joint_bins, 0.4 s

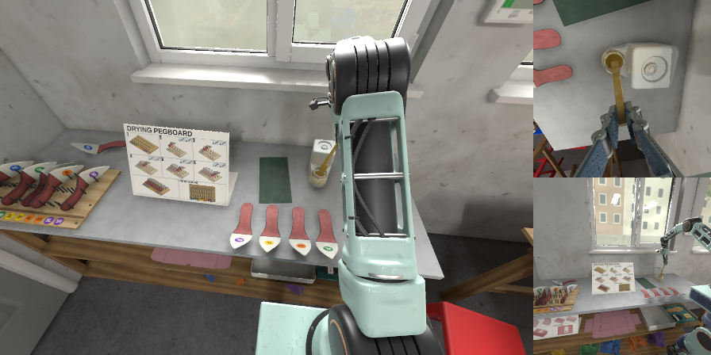R joints -9 48 -15 68 -4 63 84, 658 -65 240, 4 -25 -97, 99 11 1, 13. Torso joints 409. Base. Head 6 49. Camera -2 143 763, 66 7 -75, 10 -99 0

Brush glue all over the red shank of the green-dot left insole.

126 127 127 128 127 129 130 17 128 128 128 128 128 128
